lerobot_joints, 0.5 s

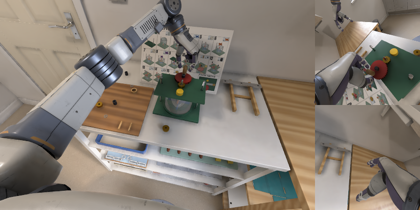R joints 133 74 -121 112 71 -78 65, 530 -412 232, 0 0 -100, 89 -46 0, 96, tips 15 -13 123, 24 106 124, 6 106 125, -10 40 66, -21 39 60. L joints 84 5 -57 42 97 -96 -71, 638 3 179, 0 0 -100, 32 95 0, 18, tips 15 -24 125, 15 -70 126, 6 -43 74, -10 -41 65, -21 -40 59. Torso joints 645. Base. Head 12 51. Camera 125 16 532, 62 13 -77, 21 -98 0
{"right_j1.pos": 132.7, "right_j2.pos": 73.8, "right_j3.pos": -121.5, "right_j4.pos": 111.9, "right_j5.pos": 70.6, "right_j6.pos": -78.1, "right_j7.pos": 64.7, "right_grip.pos": 100, "right_thumb_x.pos": 15.3, "right_thumb_y.pos": -12.8, "right_thumb_z.pos": 122.7, "right_index_x.pos": 23.9, "right_index_y.pos": 105.9, "right_index_z.pos": 124.1, "right_middle_x.pos": 6.2, "right_middle_y.pos": 106.0, "right_middle_z.pos": 125.2, "right_ring_x.pos": -9.8, "right_ring_y.pos": 40.1, "right_ring_z.pos": 65.9, "right_little_x.pos": -21.5, "right_little_y.pos": 39.1, "right_little_z.pos": 59.7, "left_j1.pos": 83.6, "left_j2.pos": 5.3, "left_j3.pos": -57.4, "left_j4.pos": 41.6, "left_j5.pos": 97.3, "left_j6.pos": -95.6, "left_j7.pos": -71.1, "left_grip.pos": 19, "left_thumb_x.pos": 15.0, "left_thumb_y.pos": -23.7, "left_thumb_z.pos": 124.8, "left_index_x.pos": 15.3, "left_index_y.pos": -70.2, "left_index_z.pos": 125.7, "left_middle_x.pos": 6.4, "left_middle_y.pos": -43.1, "left_middle_z.pos": 74.0, "left_ring_x.pos": -10.3, "left_ring_y.pos": -41.1, "left_ring_z.pos": 65.1, "left_little_x.pos": -21.4, "left_little_y.pos": -39.7, "left_little_z.pos": 58.7, "t1.pos": 645.2, "forward.pos": 0.0, "left.pos": 0.0, "turn_left.pos": 0.0, "pan.pos": 11.9, "tilt.pos": 50.6}

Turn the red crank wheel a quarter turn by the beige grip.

{"right_j1.pos": 132.7, "right_j2.pos": 73.8, "right_j3.pos": -121.5, "right_j4.pos": 111.9, "right_j5.pos": 70.6, "right_j6.pos": -78.1, "right_j7.pos": 64.7, "right_grip.pos": 100, "right_thumb_x.pos": 15.4, "right_thumb_y.pos": -11.9, "right_thumb_z.pos": 122.8, "right_index_x.pos": 23.8, "right_index_y.pos": 105.3, "right_index_z.pos": 124.4, "right_middle_x.pos": 6.2, "right_middle_y.pos": 105.8, "right_middle_z.pos": 125.0, "right_ring_x.pos": -9.8, "right_ring_y.pos": 40.2, "right_ring_z.pos": 65.2, "right_little_x.pos": -21.3, "right_little_y.pos": 39.1, "right_little_z.pos": 59.8, "left_j1.pos": 83.6, "left_j2.pos": 5.3, "left_j3.pos": -57.4, "left_j4.pos": 41.9, "left_j5.pos": 97.3, "left_j6.pos": -95.6, "left_j7.pos": -70.9, "left_grip.pos": 10, "left_thumb_x.pos": 15.0, "left_thumb_y.pos": -29.7, "left_thumb_z.pos": 124.8, "left_index_x.pos": 15.3, "left_index_y.pos": -64.2, "left_index_z.pos": 125.7, "left_middle_x.pos": 5.7, "left_middle_y.pos": -43.1, "left_middle_z.pos": 73.7, "left_ring_x.pos": -10.3, "left_ring_y.pos": -40.1, "left_ring_z.pos": 66.1, "left_little_x.pos": -21.4, "left_little_y.pos": -38.7, "left_little_z.pos": 59.7, "t1.pos": 645.2, "forward.pos": 0.0, "left.pos": -0.1, "turn_left.pos": 0.0, "pan.pos": 11.9, "tilt.pos": 50.6}
